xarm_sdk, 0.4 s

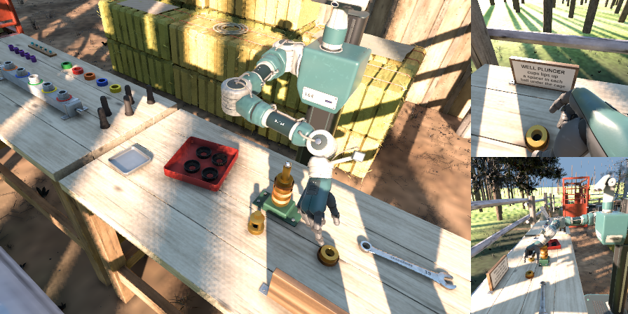R 585 262 93, 6 54 -84, 99 -12 0, 45, tips 15 5 125, 15 88 125, 6 43 74, -10 40 66, -21 39 60. Base. Camera 1125 300 731, -65 -40 -65, -56 83 5
arm.set_servo_cartesian([584.6, 261.9, 93.4, -179.8, -32.9, 82.7])
arm.set_gripper_position(401)
arm.move_thumb(15.1, 5.4, 124.5)
arm.move_index(14.7, 88.1, 125.4)
arm.move_middle(6.3, 43.3, 74.1)
arm.move_ring(-10.0, 40.1, 65.9)
arm.move_little(-21.5, 39.3, 59.5)
base.move(0.0, 0.0, 0.0)

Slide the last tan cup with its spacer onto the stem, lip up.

arm.set_servo_cartesian([592.4, 282.8, 50.4, -180.5, -32.6, 79.6])
arm.set_gripper_position(396)
arm.move_thumb(15.1, 5.7, 124.5)
arm.move_index(14.7, 87.9, 125.4)
arm.move_middle(6.3, 43.4, 74.0)
arm.move_ring(-10.1, 40.1, 65.9)
arm.move_little(-21.3, 39.3, 59.7)
base.move(0.0, 0.1, 0.0)
